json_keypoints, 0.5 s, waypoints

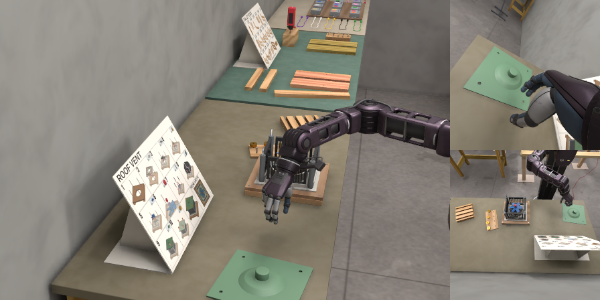R 542 -32 125, -3 -1 -100, 40 91 -2, 46, tips 13 10 104, 20 68 105, 5 68 105, -8 34 55, -17 33 50. Base. Camera 373 1322 951, 21 -88 -43, -97 -24 2
{"arm": {"points": [544.9, -30.6, 244.5, 528.5, -61.8, 125.1, 555.1, -1.6, 123.9], "thumb": [13.1, 9.7, 104.4], "index": [20.1, 68.2, 105.4], "middle": [4.7, 68.0, 105.1], "ring": [-8.4, 33.7, 55.4], "little": [-17.4, 32.9, 49.8]}, "base": [0.0, 0.0, 0.000]}

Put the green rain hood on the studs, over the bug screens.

{"arm": {"points": [557.7, 103.6, 199.0, 552.6, 70.7, 79.1, 562.6, 135.7, 78.9], "thumb": [12.9, 9.2, 104.5], "index": [19.8, 68.1, 105.4], "middle": [4.2, 68.1, 104.9], "ring": [-8.3, 33.8, 55.7], "little": [-17.1, 32.9, 49.9]}}
